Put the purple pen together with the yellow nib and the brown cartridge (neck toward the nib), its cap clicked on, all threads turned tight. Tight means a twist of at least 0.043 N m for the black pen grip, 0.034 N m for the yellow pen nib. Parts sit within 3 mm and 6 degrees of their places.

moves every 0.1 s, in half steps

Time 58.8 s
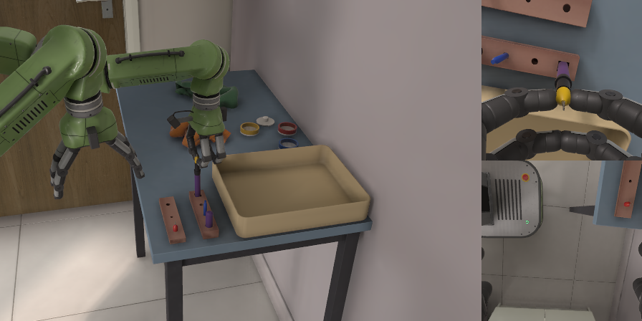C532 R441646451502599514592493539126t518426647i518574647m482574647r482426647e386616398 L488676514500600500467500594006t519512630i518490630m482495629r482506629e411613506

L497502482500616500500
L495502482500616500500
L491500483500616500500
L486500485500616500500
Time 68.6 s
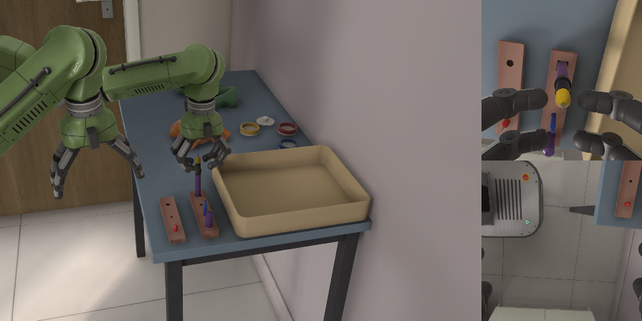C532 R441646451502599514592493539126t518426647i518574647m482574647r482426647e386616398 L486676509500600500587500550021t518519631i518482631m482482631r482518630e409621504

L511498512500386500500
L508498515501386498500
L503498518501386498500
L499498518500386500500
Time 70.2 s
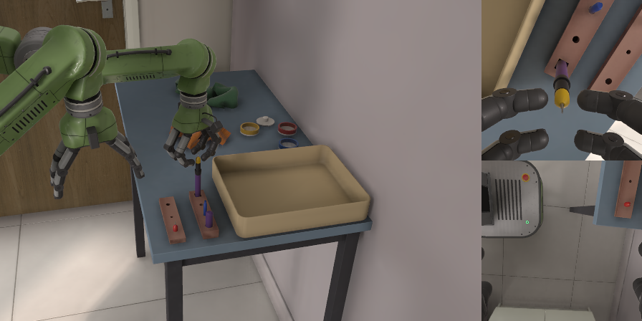C532 R441646451502599514592493539126t518426647i518574647m482574647r482426647e386616398 L480676516500600500434500425021t518519631i518482631m482482631r482519630e404610506

L490500486500398500500
L493500488500422500500e495496496
L496498493500450500500
hold
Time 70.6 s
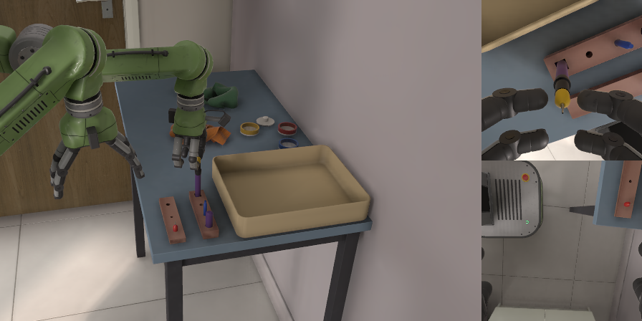C532 R441646451502599514592493539126t518426647i518574647m482574647r482426647e386616398 L479676514500600500488500401021t518519631i518482631m482482631r482519630e403608505

L498498499500496500500
hold
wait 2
L498496499t500497500i500503499m500503500r500498500
Lt500495500i500506499m500505500r500495500
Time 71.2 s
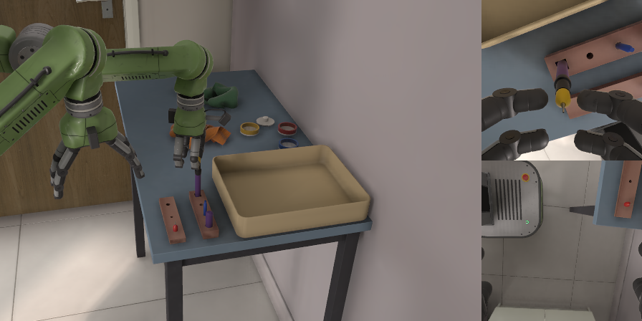C532 R441646451502599514592493539126t518426647i518574647m482574647r482426647e386616398 L479675513500600500490500400020t518518631i518482631m482482631r482518630e403608505

Lt500495500i500505500m500505500
Lt500496500i500505500m500505500r500495500
Lt500497500i500505500m500505500r500495500
Lt500497500i500505500m500505500r500495500
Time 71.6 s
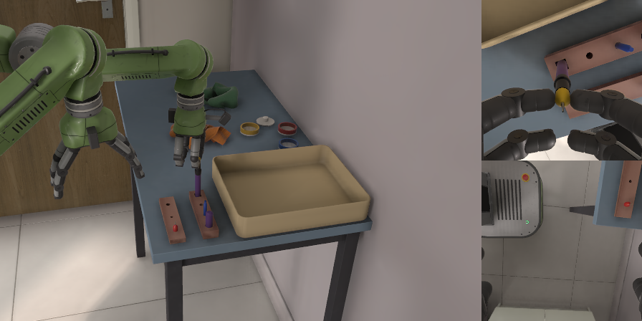C532 R441646451502599514592493539126t518426647i518574647m482574647r482426647e386616398 L479675513500600500490500400009t518513631i518488631m482489631r482512630e403608505

Lt500502500i500500499m500505500r500495500
Li500499499m500505500r500495500
Lm500504500r500495500
Lt500496498i500505498m500503498r500497498
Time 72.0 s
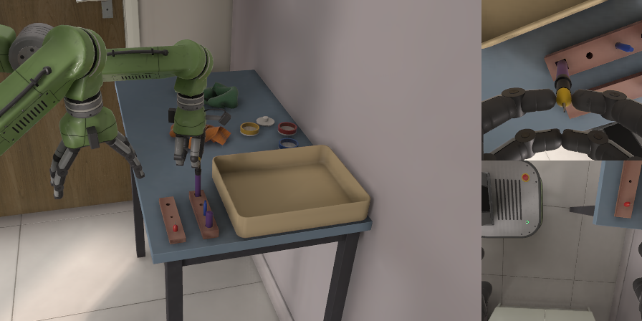C532 R441646451502599514592493539126t518426647i518574647m482574647r482426647e386616398 L479675513500600500490500400011t518514631i518488630m482494631r482507631e403608505

Lt500490495i500513494m500510493r500491493
Lt500487492i500519489m500517487r500484488
L498498501500504500500t500487492i500519488m500517487r500484488
L499498504500524500500m500517488r500484489
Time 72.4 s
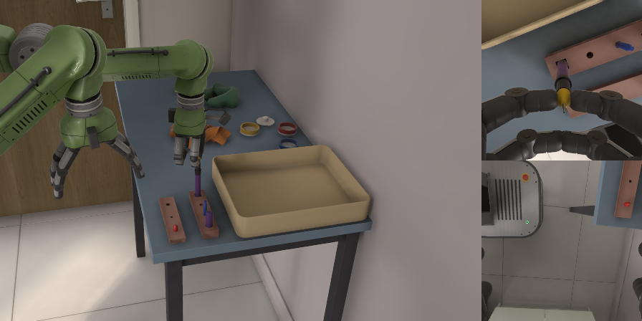C532 R441646451502599514592493539126t518426647i518574647m482574647r482426647e386616398 L479675514499600500487500401006t518512630i518490630m482495629r482506629e403608505

L500498506500550500500
L503500511500580500500
L507500512500602500500
L511500512500612500500
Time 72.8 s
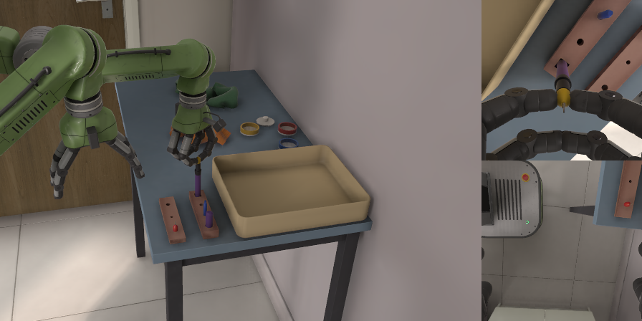C532 R441646451502599514592493539126t518426647i518574647m482574647r482426647e386616398 L480676516499600500438500422006t518511630i518490630m482495629r482506629e404610506

L514498510500614500500
L515498507498616499500
L514498502498616499500
L515498498500614500500
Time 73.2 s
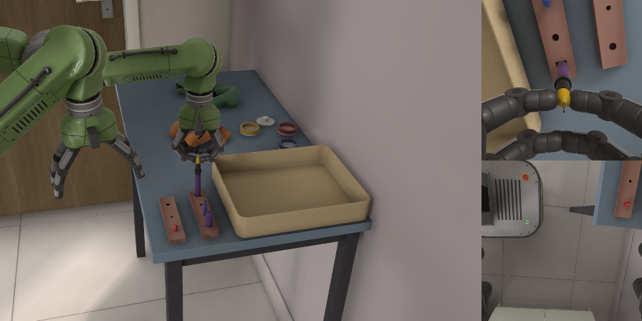C532 R441646451502599514592493539126t518426647i518574647m482574647r482426647e386616398 L484676517500600500400500508006t518511630i518490630m482495629r482506629e407612507

L514498496500612500500
L511498493500600500500
L509498492501586498500
L506498494500564500500
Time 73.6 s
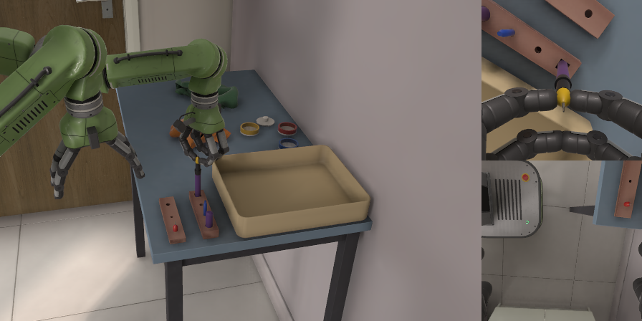C532 R441646451502599514592493539126t518426647i518574647m482574647r482426647e386616398 L487675516500600500425500566006t518511630i518490630m482495629r482506629e410614506

L502498494500548500500
Re502498501 L500500494500540500500e502514499
L500500494500538500500
L500498494500540500500
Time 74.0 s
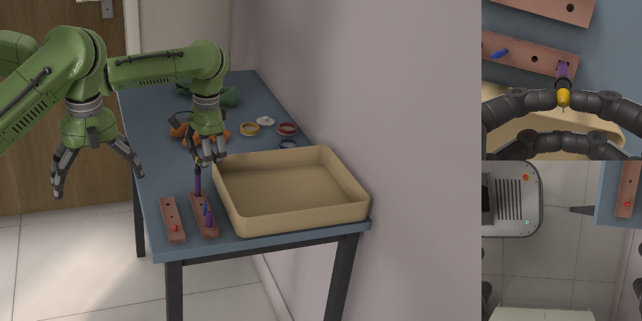C532 R441646451502599514592493539126t518426647i518574647m482574647r482426647e386616398 L488675515500600500451500587006t519511630i518490630m482495629r482506629e411616506

L500498494500540500500
L499498496500540500500
L499498496500540500500
L498498493500540500500
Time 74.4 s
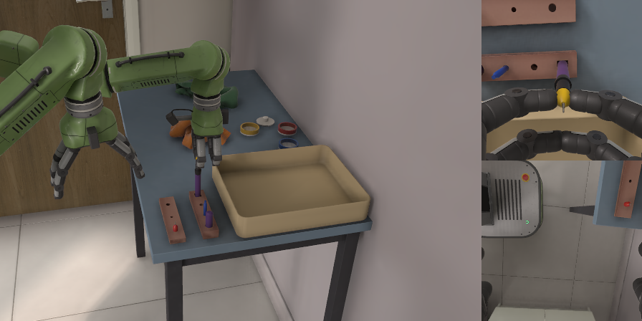C532 R441646451502599514592493539126t518426647i518574647m482574647r482426647e386616398 L488675513500600500483500599006t519511630i518490630m482495629r482506629e411616506

L498498493500540500500
L498498493500540500500
L497500495500536500500
L497500497500522500500
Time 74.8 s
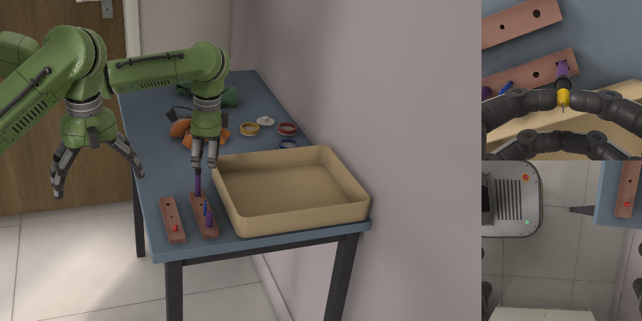C532 R441646451502599514592493539126t518426647i518574647m482574647r482426647e386616398 L488675512500600500510500600006t519511630i518490630m482495629r482506629e411617505

hold
L498498499
Lt500488493i500520487
L498498499501502498500t500491495i500516491m500513492r500487493
Lt500497498i500506497m500505497r500495497
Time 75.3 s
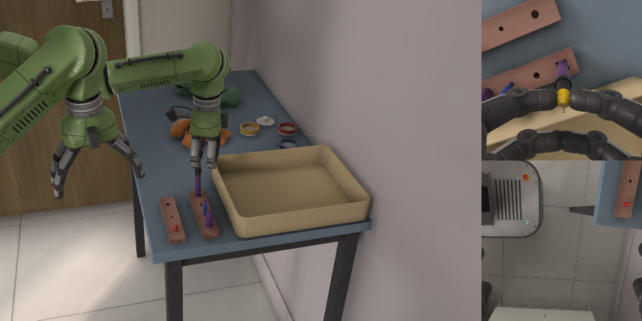C532 R441646451502599514592493539126t518426647i518574647m482574647r482426647e386616398 L488675512501600500511500599006t519512630i518490630m482495629r482506629e411617505

Lt500501500i500499500m500499500r500501500
Lt500501500
Lt500502500i500498500m500499500r500502500
Lt500502499i500498499m500498499
Lt500505500i500494500m500493500r500507500
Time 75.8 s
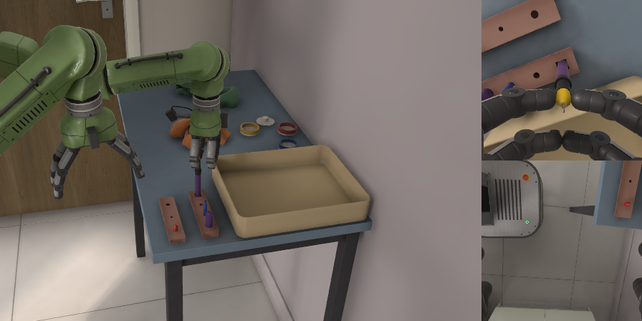C532 R441646451502599514592493539126t518426647i518574647m482574647r482426647e386616398 L488675512501600500512500599011t519514630i518487631m482493630r482508629e411617505

Lt500506500i500493500m500489501r500509501
Lt500503500i500496500r500508501
Li500498500r500505501
hold
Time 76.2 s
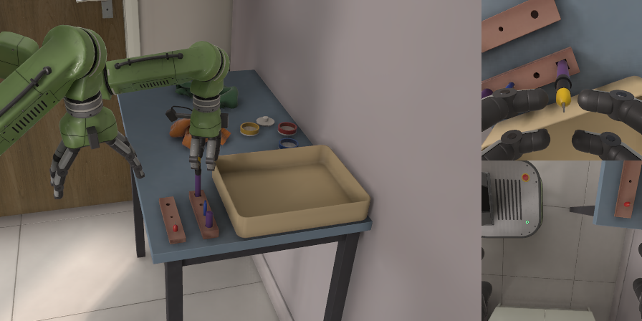C532 R441646451502599514592493539126t518426647i518574647m482574647r482426647e386616398 L488675512501600500512500599021t519519630i518482630m482482631r482517630e411617505

Lm500499500
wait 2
L498480499t500503500i500497500m500497500r500504500
L497462497500496500500
L496452484497482497500m500497500
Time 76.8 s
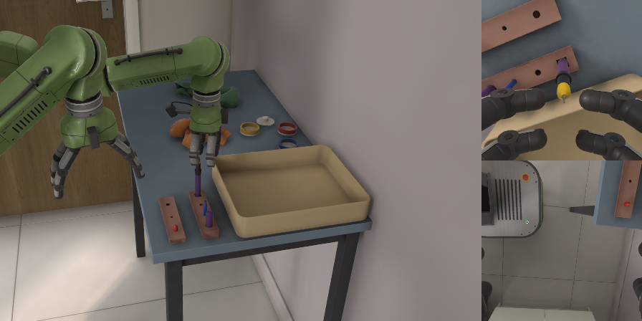C532 R441646451502599514592493539126t518426647i518574647m482574647r482426647e386616398 L488671512501600500511500599025t519521630i518480631m482480631r482521631e411616505

L495454469490464493500r500501500
L498474453483438487500
L499500443476418484500
L500514444469410486500
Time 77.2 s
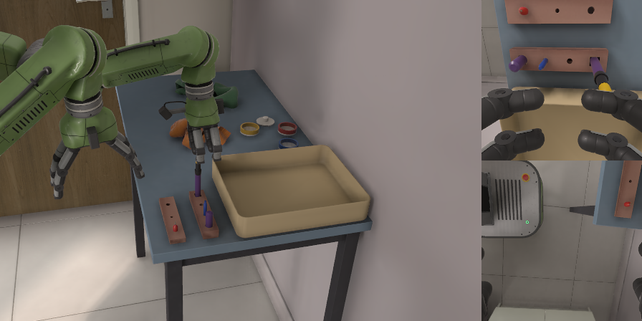C532 R441646451502599514592493539126t518426647i518574647m482574647r482426647e386616398 L488666502512599491468513594027t519522630i518479631m482478631r482522631e405616503

L503516449464410489500
L507518456459410492500
L507518462453410496500
L508516467450412499500
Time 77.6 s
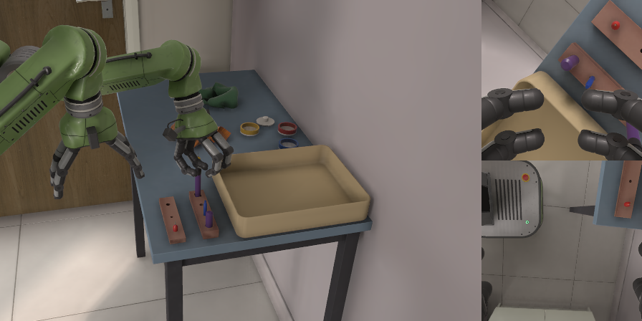C532 R441646451502599514592493539126t518426647i518574647m482574647r482426647e386616398 L491670491529592476419538545027t519522630i518479631m482478631r482522631e395620502

L507518471447416503500
L508518473442418505500
L509520478439420507500
L508526481436424510500
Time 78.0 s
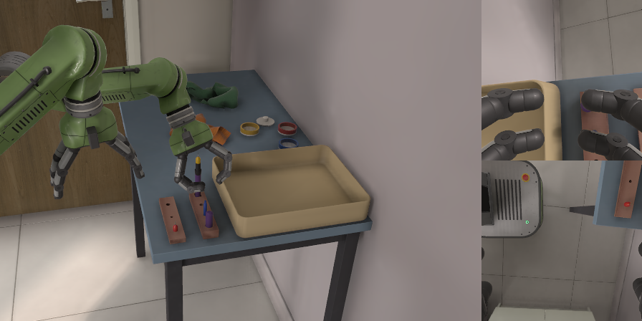C532 R441646451502599514592493539126t518426647i518574647m482574647r482426647e386616398 L493673486544582464410539481027t519522630i518479631m482478631r482522631e388623502

L505534483433430513500
L505548485437440514500
L502556488448452513500
L500550494469474507500
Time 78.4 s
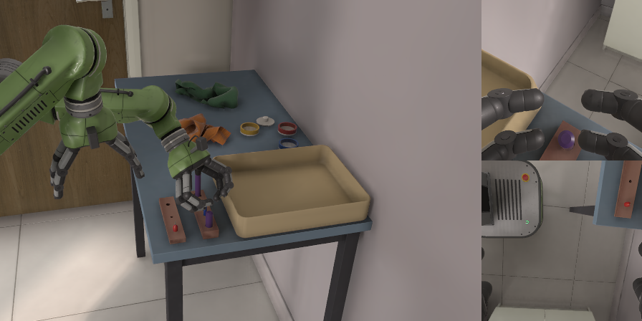C532 R441646451502599514592493539126t518426647i518574647m482574647r482426647e386616398 L495683481558566453434504425027t519522630i518479631m482478631r482522631e384628503

L498540499489492501500
L498526499
L498512499
L496506499
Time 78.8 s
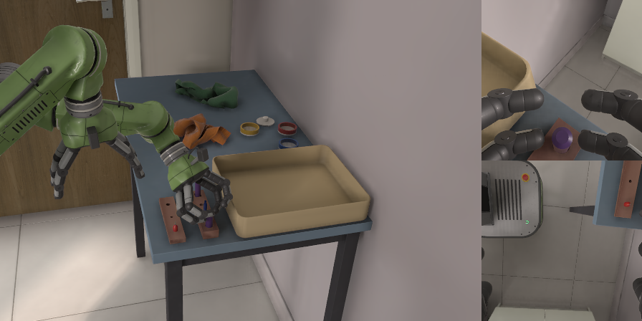C532 R441646451502599514592493539126t518426647i518574647m482574647r482426647e386616398 L496689481559564452437500423027t519522630i518479631m482478631r482522631e384629503

hold
hold
hold
L500496500
L501496498t500497500i500503500m500503500r500497500
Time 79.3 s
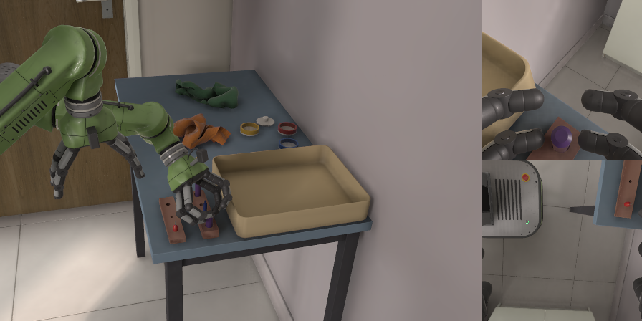C532 R441646451502599514592493539126t518426647i518574647m482574647r482426647e386616398 L496690481559564452437500423027t519522630i518479631m482478631r482522631e384630503

Lt500494500i500505500m500505500r500495500
Li500505500m500505500r500495500
Li500505500m500505500r500495500
Lt500498500i500505500m500505500r500495500
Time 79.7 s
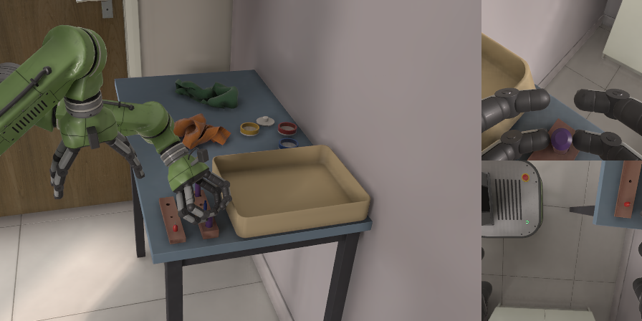C532 R441646451502599514592493539126t518426647i518574647m482574647r482426647e386616398 L496689481559564452437500423016t519516630i518484631m482484631r482516631e384629503

Lt500498500i500505500m500505500r500495500
Lt500497501i500505500m500500499r500500499
Lt500497500i500505500m500500499r500501499
Lt500496500i500505500
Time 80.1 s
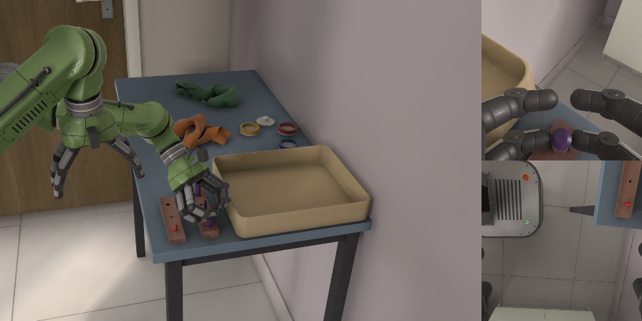C532 R441646451502599514592493539126t518426647i518574647m482574647r482426647e386616398 L496689481559564452437500423009t519514631i518489631m482485631r482515631e384629503

Lt500496500i500505500
Lt500496500i500505500
Lt499496500
Lt499496500
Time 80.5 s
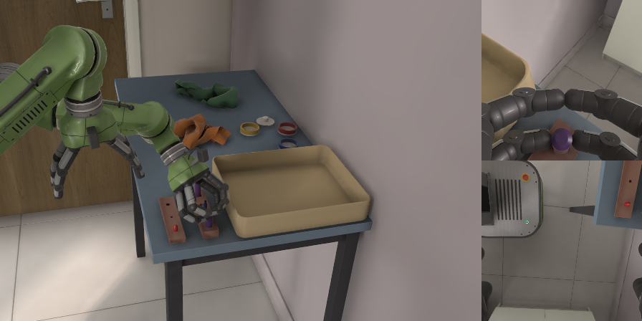C532 R441646451502599514592493539126t518426647i518574647m482574647r482426647e386616398 L496689481559564452437500423000t519508631i518495631m482485631r482516630e384629503

Lt500496500
Lt500500499i500503498m500502499r500498499
Lt500500498i500505497m500504498r500497499
L498496499t500499498m500504498r500496499
L498482499i500505498
